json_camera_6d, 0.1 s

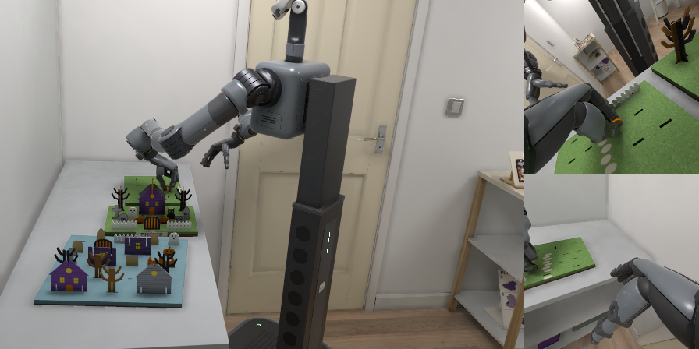R -200 -43 2242, -26 94 -21, -86 -13 49, 96, tips 17 -13 122, 29 106 123, 6 107 125, -18 107 121. L -367 49 2039, -2 94 33, -98 5 -22, 0, tips 17 -37 123, 24 -53 125, 6 -53 125, -14 -42 56. Base. Camera 764, 9 -94 -32
{"right": {"position": [-0.200, -0.043, 2.242], "rotation": [-0.430, -0.307, -0.849, -0.864, -0.134, 0.486], "gripper": 0.096, "thumb": [0.017, -0.013, 0.122], "index": [0.029, 0.106, 0.123], "middle": [0.006, 0.107, 0.125], "ring": [-0.018, 0.107, 0.121]}, "left": {"position": [-0.367, 0.049, 2.039], "rotation": [0.220, 0.328, -0.919, -0.975, 0.050, -0.215], "gripper": 0.000, "thumb": [0.017, -0.037, 0.123], "index": [0.024, -0.053, 0.125], "middle": [0.006, -0.053, 0.125], "ring": [-0.014, -0.042, 0.056]}, "base": [0.000, 0.000, 0.000]}

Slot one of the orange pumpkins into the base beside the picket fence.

{"right": {"position": [-0.200, -0.043, 2.242], "rotation": [-0.431, -0.306, -0.849, -0.863, -0.135, 0.487], "gripper": 0.096, "thumb": [0.017, -0.013, 0.122], "index": [0.029, 0.106, 0.124], "middle": [0.006, 0.107, 0.125], "ring": [-0.018, 0.107, 0.121]}, "left": {"position": [-0.368, 0.050, 2.038], "rotation": [0.221, 0.327, -0.919, -0.975, 0.050, -0.217], "gripper": 0.002, "thumb": [0.017, -0.036, 0.122], "index": [0.024, -0.055, 0.124], "middle": [0.006, -0.054, 0.124], "ring": [-0.013, -0.042, 0.057]}, "base": [0.000, 0.000, 0.000]}
